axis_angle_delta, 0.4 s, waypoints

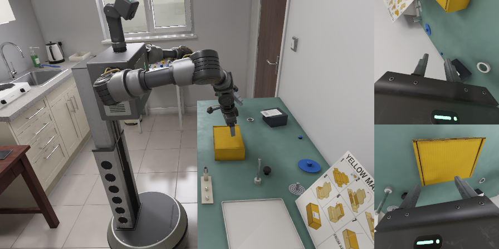R 555 -59 186, 13 25 -96, -19 95 23, 86. L 654 261 177, 57 -70 -44, 11 59 -80, 40. Base. Camera 429 -1123 829, -7 86 -50, 100 5 -7

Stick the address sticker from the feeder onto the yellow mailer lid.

right position: 2.4 -0.1 0.4; rotation: -0.13 -0.26 0.96 44.7
left position: 6.7 2.3 0.0; rotation: -0.58 0.28 0.77 38.9
base: 0.0 0.0 0.0
